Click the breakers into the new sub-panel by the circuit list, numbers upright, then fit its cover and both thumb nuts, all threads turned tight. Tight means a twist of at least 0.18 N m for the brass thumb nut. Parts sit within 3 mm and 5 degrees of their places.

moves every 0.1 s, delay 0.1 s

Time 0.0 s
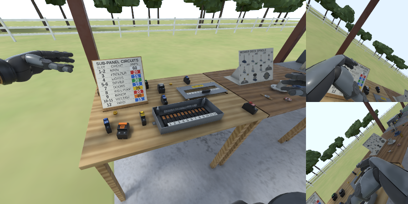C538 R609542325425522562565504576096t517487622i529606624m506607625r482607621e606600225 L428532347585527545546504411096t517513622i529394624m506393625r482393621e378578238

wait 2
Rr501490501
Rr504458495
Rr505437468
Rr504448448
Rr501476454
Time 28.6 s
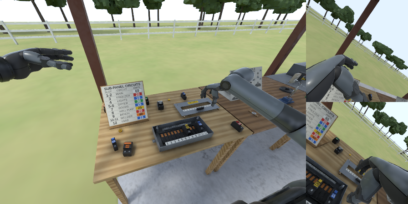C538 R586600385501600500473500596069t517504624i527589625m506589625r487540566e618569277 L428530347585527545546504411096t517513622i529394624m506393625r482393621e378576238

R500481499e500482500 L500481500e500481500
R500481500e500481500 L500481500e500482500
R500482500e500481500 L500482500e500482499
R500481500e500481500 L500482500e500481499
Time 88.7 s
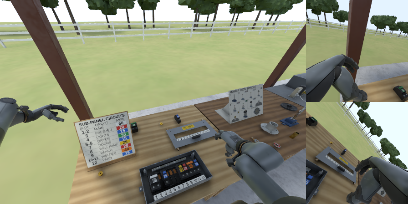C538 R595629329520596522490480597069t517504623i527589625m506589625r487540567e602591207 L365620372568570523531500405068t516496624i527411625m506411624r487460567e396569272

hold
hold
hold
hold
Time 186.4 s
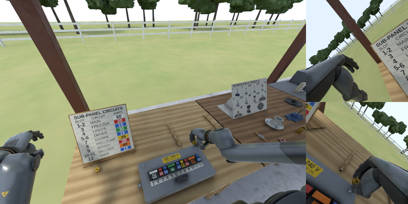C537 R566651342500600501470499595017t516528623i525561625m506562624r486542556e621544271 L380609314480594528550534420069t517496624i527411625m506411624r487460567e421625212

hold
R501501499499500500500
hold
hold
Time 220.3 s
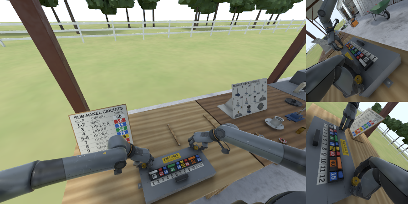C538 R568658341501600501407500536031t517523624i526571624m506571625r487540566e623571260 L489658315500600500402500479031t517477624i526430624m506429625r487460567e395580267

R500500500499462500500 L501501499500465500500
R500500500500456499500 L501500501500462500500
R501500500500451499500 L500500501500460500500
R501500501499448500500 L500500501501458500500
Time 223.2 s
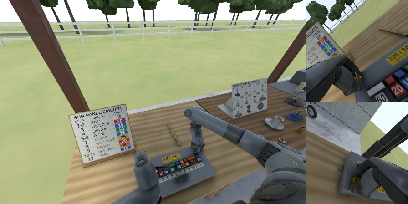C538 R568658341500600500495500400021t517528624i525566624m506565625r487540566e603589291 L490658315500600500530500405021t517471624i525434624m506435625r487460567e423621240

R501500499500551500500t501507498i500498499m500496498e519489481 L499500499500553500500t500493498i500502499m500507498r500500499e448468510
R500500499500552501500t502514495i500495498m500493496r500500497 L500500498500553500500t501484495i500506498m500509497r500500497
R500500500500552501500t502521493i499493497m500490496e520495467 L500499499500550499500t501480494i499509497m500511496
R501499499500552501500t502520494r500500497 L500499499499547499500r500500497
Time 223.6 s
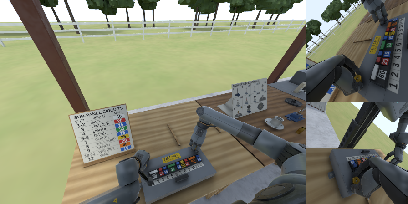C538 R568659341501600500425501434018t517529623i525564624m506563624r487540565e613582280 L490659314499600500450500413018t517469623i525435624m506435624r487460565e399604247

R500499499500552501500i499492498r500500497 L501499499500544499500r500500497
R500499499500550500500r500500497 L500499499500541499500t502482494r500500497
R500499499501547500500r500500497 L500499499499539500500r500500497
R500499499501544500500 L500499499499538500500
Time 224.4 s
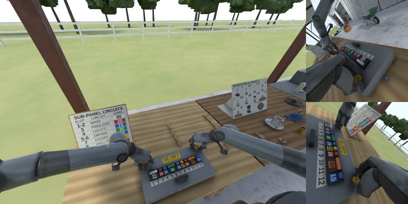C538 R568659341501600500416501554017t517530623i525565624m506563625r487541558e623571258 L489659315500600500400500507017t517469623i525436624m506436624r487459558e398575272

R498499500500537501500 L501500499499539500500t500486496m500507498
R499499500501540500500 L500500499500544500500t500487496i500505498r500499499
R499499500501544499500t503518494r500501499 L500500499500549500500t501484495i500506498r500499500
R499499500500547499500 L501500500500553501500t501482494i499507498m500508497e545500523
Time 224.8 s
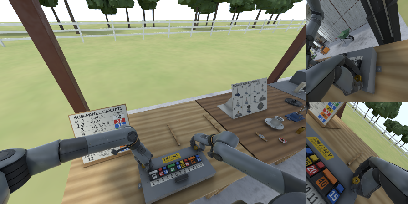C538 R567659341500600500464500593017t516530623i525564624m506563625r487542557e614594238 L488659315501600501426500567017t517470623i525436624m506436625r487458556e413578282

R499499501500550500500 L501500500500554501500t501481494m500509497
R499499501500551500500 L501500499500555501500e545495517
R499499501500551499500 L501500499500555501500
R499499501500547499500 L501500499500552501500
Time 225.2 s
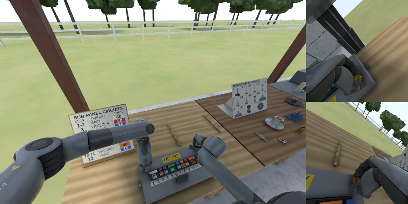C538 R567659341499600500536500593017t517529623i525564624m506563625r486543556e591616235 L489659316501600500497500600017t518470623i525436624m506437625r486457557e432576289

R499498500500530499500 L500500499500533501500
hold
L500500499501502501500
Lt499487497i500505499m500505498
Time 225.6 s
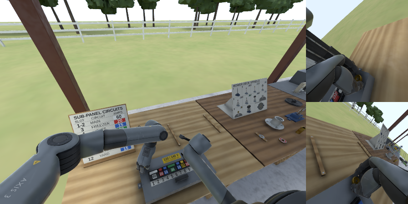C538 R567659341500600501567500575017t517529623i525564624m506562624r486543556e583621238 L489659316501600499536500593017t518470623i525436624m506437625r486457557e436575290

Rt502514496i500495498m500494497 Lt499490497i500504499m500504498
Rt501505499i500498499m500498499 L500499499500499500500t500496499i500501499m500502499
R499497500500498500500t500499500i500501500m500501500 L500499499500498500500t501500500i500499500m500499500
R500497500500494500500t500499500i500501500m500501500 L500499499500494500500t500501500i500499500e498497501
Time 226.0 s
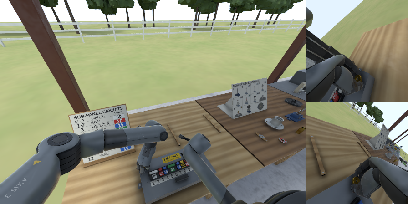C538 R567659341500600500566500575018t517529623i525564624m506563625r486543556e583621238 L489659316500600500535500594018t517471624i525436624m506436625r486457557e436575290

R500499499500487500500t500498500i500502500m500502500 L500499499500487500500t500501500i500498500m500498500
R500500499500472500500t500498500i500503500m500502500 L499499499500471500500t500501499i500497500m500498500
R500500499500457500500t500496500i500505501m500506500r500499502 L499500499500456500500t500504499i501495500m500494500r500501502
R500500499500450500500t500496500m500506500r500499505e553458494 L499500499500449500500t499504500r500501505e462505488
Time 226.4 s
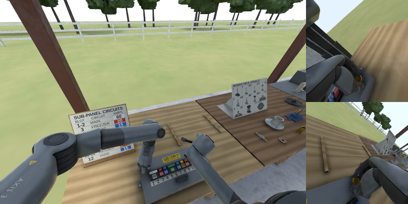C538 R567658341500600500540500592024t517526623i525567624m506566625r486543556e594614234 L489658315500600500504500600024t518474623i525433624m506434625r486457557e429577288

R500500498500449500500m500504500r500498506 L499500499500447500500t499504500i500498500r500501505
R501500499500452500500t500499500i500501500r500498506 L499500500500447499500t499502500r500501506e455501481
R501499500500456501500r500499505 L500500499500448499500r500501505
R501499500500462501500r500500504 L500500499500451499500r500501504
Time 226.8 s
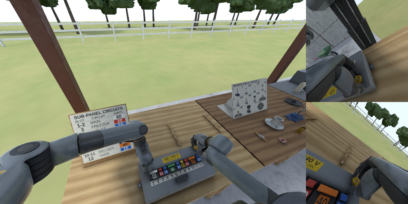C538 R567658341501600500469500595031t517523623i526570625m506571625r487540563e616591240 L489658315500600500432500574032t517477623i526430624m506429625r487459563e411577281

R501500499500468501500 L500499499500456499500e466495479
R501501499499471500500 L499499499500462499500r500500501
R501500500499472500500 L499500500501466499500
R502500501500473500500e502469532 L500501499501468500500
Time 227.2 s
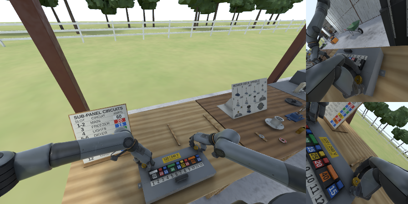C537 R567658341501600500428500569031t517523623i526570625m506571625r487540566e624568257 L489658315500600500402500520032t517477623i526430624m506429625r487460566e399575273

R502500501500474500500 L501500499500470500500
R501499500500473500500 L501499498500471499500
R500499499500472500500 L501500498500470499500
R500499499500469500500 L501500499500466499500
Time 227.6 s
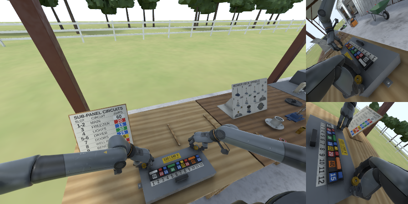C538 R568658341501600501407500536031t517523623i526570625m506571625r487540566e622570263 L489658314500600500403500475032t517477623i526430624m506429625r487460566e393579266

R500500500499466500500 L501500500501463500500
R500500501499459500500 L500500500501461500500
R500500501500452500500 L500500501500459500500
R500500501500449500500 L500501501500457500500
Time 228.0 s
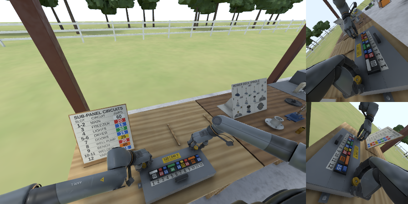C537 R568658341500600500401500490031t517523623i526570625m506571625r487540566e619577270 L490658314501600500425500434032t517477623i526430624m506429625r487460566e394593255

R501500501500448499500 L501501501500454501500
R501500501500448499500 L500501501500450501500
R500500501500448499500 L500500501500447501500e549537490
R500500501500447498500 L500501501500446501500
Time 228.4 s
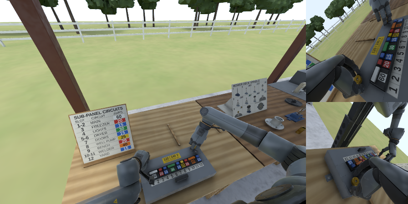C538 R568658341499600500444499417031t517523623i526570625m506571625r487540566e608584287 L490658315501600499494499400032t517477623i526430624m506429625r487460566e412616243

R500500501500451498500e486493524 L500500501500450501500
R500501500500470499500 L501500500500469501500
R501500500501489499500 L500500499500488501500
hold
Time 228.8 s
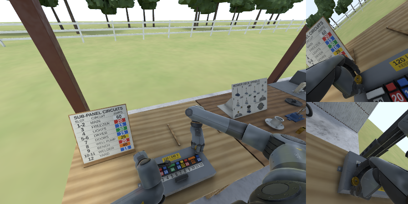C538 R568658341500600500497499400031t517523623i526570625m506571625r487540566e604582293 L490658315501600500549500413032t517477623i526430624m506429625r487460566e427622242

hold
hold
Re498508498
Re496517493
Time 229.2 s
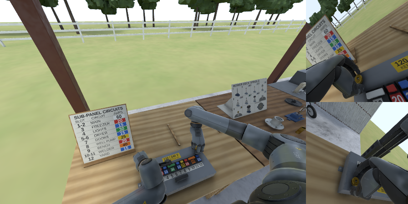C538 R568658341500600500497500400031t517523623i526570625m506571625r487540566e605582294 L490658315501600500550500413032t517477623i526430624m506429625r487460566e428622243

Re494523490
Re492525490
Re491523491 L500500500
hold
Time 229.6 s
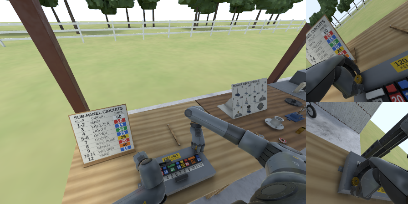C538 R568658341500600500497500400031t517523623i526570625m506571625r487540566e601593289 L490658315500600500550500413032t517477623i526430624m506429625r487460566e428622243

hold
R501500500
R501500500
hold
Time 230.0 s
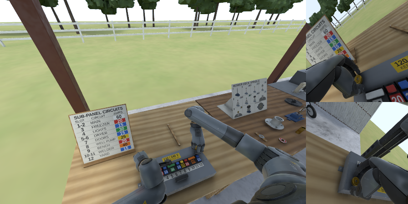C538 R568658341500600500497500400031t517523623i526570625m506571625r487540566e601594289 L490658315500600500550500413032t517477623i526430624m506429625r487460566e428622243

Rt500504500i500495500m500496500 Lt500497501i500503501m500504500
R499501500500501500500t500505500i499494500m500495500 L500501500500501500500t500496501m500506500
R499502500500503500500i499494500m500495500e502496502 L500502500500503500500t500496500i500504500
R500501500500507500500t500504500i499494500m500494500e505490503 L500501500500507500500t500494500i499507500m500506500
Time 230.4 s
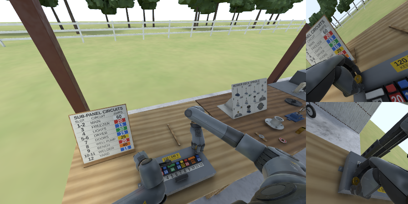C538 R568659341500600500495500400022t517527623i525565625m506566625r487540566e601593289 L490658315500600500548500412025t517474624i525432625m506434625r487460566e427622243

R500500500500516500500t500503500i500499500m500495500e510484502 L500500499500515500500t500495500m500500499
R500500500500533500500t500504500m500499499e516479497 L500500499500532500500t500495500i500501500e463486502
R500500499500548501500t501504499i500495498m500497498 L500501499500546500500t500496498i500504498m500504498
R500499499500555501500t502511497i499490497m500494497r500500498 L499500499500551500500t501489496i499508497m500510497r500500498e448469506
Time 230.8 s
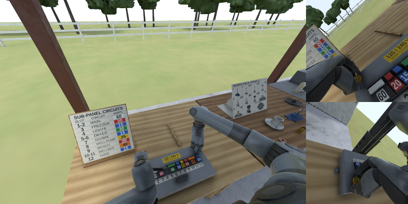C538 R568659341501600500452501412020t516529624i525565625m506565625r487540566e607587287 L490659315500600500506500400020t517471624i525435625m506434624r487460566e413616243

R500499499500557501500t502517494i499487496m500489496r500500497 L499499498500551500500t501483494i499511497m500512497r500500497
R500499500500557501500t502519494 L499499498500549500500t501482494
R500499499500556501500r500500497 L499499499500546499500i499510497r500500497e469457522
R500499499500554500500r500500497e517492456 L499499499500542499500m500510496r500500497
